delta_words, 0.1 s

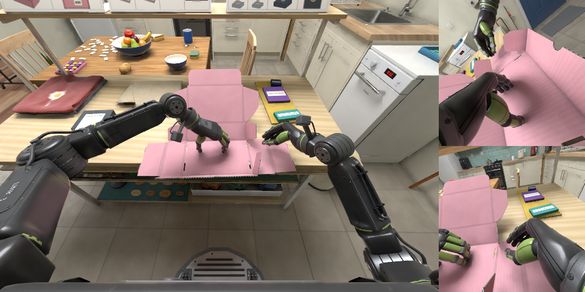R 167 439 400, -68 70 22, 30 -1 95, 11, tips 15 34 124, 21 59 126, 4 59 126, -12 60 122, -28 62 109. L -28 485 390, 1 100 2, -100 1 -3, 73, tips 15 -3 124, 21 -91 125, 4 -91 125, -12 -92 122, -27 -91 109. Base. Head 0 50. Camera 1302, 0 77 64, 100 0 0

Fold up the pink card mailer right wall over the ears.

R right 9 up 2 near 22 tipaway 4 ccw 6 tipright 4 open 28t500485500i500516499m500514499r500513500l499514500 L left 2 down 12 near 2 tipnear 1 close 15t503495501i500500500m500501500r500499500l499499499 B500500500
